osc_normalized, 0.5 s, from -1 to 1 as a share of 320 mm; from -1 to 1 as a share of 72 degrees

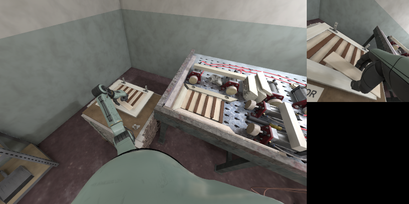R 724 98 804, 0 1 -100, 60 -80 -1, 45, tips 19 26 148, 31 89 150, 9 89 149, -13 52 68. Base. Head -15 50. Camera 105 -20 1479, 62 -17 -77, -26 -97 0

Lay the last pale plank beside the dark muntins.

[0.083, -0.405, 0.141, 0.001, 0.000, -0.167, 0.48, 0.000, 0.000, 0.000, 0.000, 0.000, 0.000, 0.000, 0.000, 0.000, 0.000, 0.000, 0.000, 0.000, 0.000, 0.000, 0.000, 0.000]
